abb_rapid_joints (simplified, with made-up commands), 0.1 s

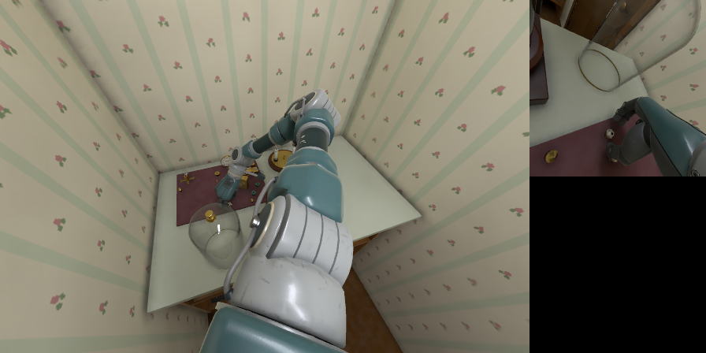R joints 23 90 -67 89 147 -42 -122, 349 -438 40, 17 -4 -99, 25 97 0, 39, tips 15 20 124, 24 75 125, 6 74 126, -10 40 66, -21 39 59. Torso joints 815. Base. Head -73 49. Camera 75 -81 694, 20 -63 -75, -95 -30 0
MoveAbsJ [23.1,89.6,-67.4,88.7,146.5,-42.0,-122.1], v10, fine, tool0;
g_MoveTo 38.9;
Set_thumb [15.0,20.5,124.3];
Set_index [23.8,74.7,125.0];
Set_middle [5.9,74.1,125.5];
Set_ring [-9.8,40.4,66.1];
Set_little [-21.4,39.0,59.4];
Set_torso [815.3];
Set_base [0.0,0.0,0.0];
Set_head [-72.5,48.7];

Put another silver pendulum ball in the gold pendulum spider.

MoveAbsJ [22.6,87.5,-67.7,86.7,146.7,-41.5,-123.4], v150, fine, tool0;
g_MoveTo 32.1;
Set_thumb [15.0,24.3,124.3];
Set_index [23.7,70.8,125.0];
Set_middle [5.8,69.2,125.5];
Set_ring [-9.8,40.3,65.4];
Set_little [-21.0,38.7,59.1];
